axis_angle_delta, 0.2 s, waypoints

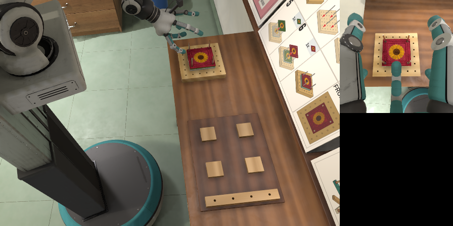R 560 168 983, 67 -20 -71, -72 -40 -57, 98, tips 0 -94 146, 86 -28 147, 42 58 146, 3 -4 135, -69 -22 146. Camera 242 -611 1755, 14 51 -85, 93 -37 -6

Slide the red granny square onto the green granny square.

done
